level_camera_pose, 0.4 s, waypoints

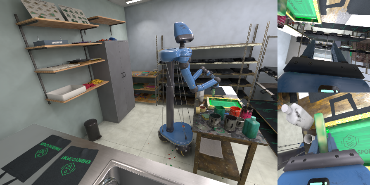R 1001 706 1687, 14 83 54, 90 12 -41, 26. L 1107 584 1857, 65 61 -44, 56 -1 83, 55. Base. Camera 909, -3 36 93, 100 9 0
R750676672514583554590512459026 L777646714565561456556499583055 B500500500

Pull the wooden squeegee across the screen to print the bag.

R748680668527578556596480482000
